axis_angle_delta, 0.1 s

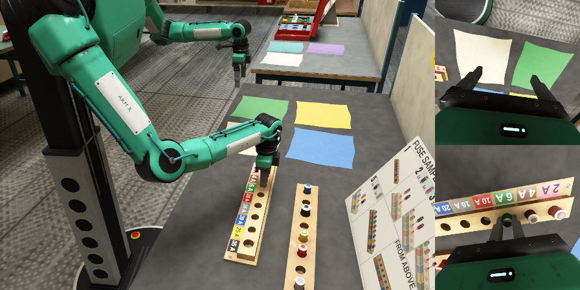R 537 -20 851, 0 0 -100, 15 99 0, 21. L 428 458 1022, 1 0 -100, 16 99 0, 110. Base. Camera 501 -901 1555, -11 84 -54, 99 12 -3

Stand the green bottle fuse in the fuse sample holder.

right position: 0.1 -0.1 0.0; gripper: 3.8
left position: 0.0 0.0 0.0
